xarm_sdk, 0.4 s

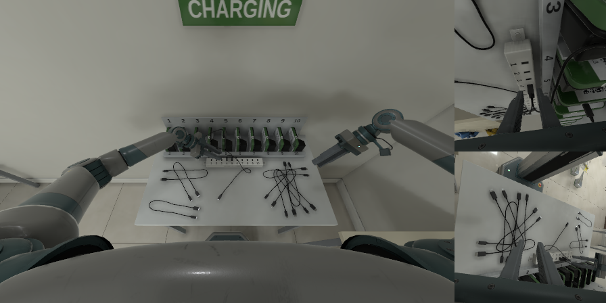R 457 -399 221, -15 55 -82, 0 83 56, 28. L 583 44 84, 1 -71 -70, 100 0 1, 28. Base. Head 0 56. Camera 127 -2 803, 56 0 -83, 0 -100 0
right.set_servo_cartesian([456.8, -399.4, 220.5, 145.7, -7.1, -175.3])
right.set_gripper_position(184)
left.set_servo_cartesian([583.2, 44.1, 83.6, 179.2, 45.5, 89.4])
left.set_gripper_position(184)
base.move(0.0, 0.0, 0.0)
head.move(-0.1, 56.0)

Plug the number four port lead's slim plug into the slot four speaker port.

right.set_servo_cartesian([456.4, -398.9, 220.6, 145.8, -7.1, -175.3])
left.set_servo_cartesian([560.3, 92.8, 143.9, 191.9, 35.9, 100.6])
base.move(0.1, 0.1, 0.0)
